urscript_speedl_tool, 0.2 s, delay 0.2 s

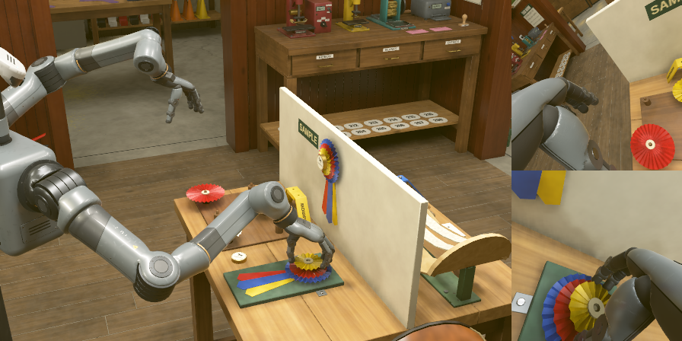R 123 945 1431, 0 100 0, 100 0 -1, 69, tips 17 4 123, 27 89 125, 6 91 125, -16 83 121. L -226 674 1809, 0 100 0, -67 0 -74, 96, tips 17 13 122, 29 -106 123, 6 -107 125, -18 -107 121. Base. Camera 990, -1 43 90, 100 2 0

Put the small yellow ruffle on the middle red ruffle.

speedl(in_tool([0.000, 0.001, 0.018, 0.00, 0.00, 0.00]), a=5) # right
rq_move(111) # right
set_thumb([0.000, 0.000, 0.000]) # right
set_index([0.000, 0.000, 0.000]) # right
set_middle([0.000, 0.000, 0.000]) # right
set_ring([0.000, 0.000, 0.000]) # right
speedl(in_tool([0.000, 0.000, 0.000, 0.00, 0.00, 0.00]), a=5) # left
rq_move(0) # left
set_thumb([0.000, 0.000, 0.000]) # left
set_index([0.000, 0.000, 0.000]) # left
set_middle([0.000, 0.000, 0.000]) # left
set_ring([0.000, 0.000, 0.000]) # left
set_base([0.000, 0.000, 0.00])
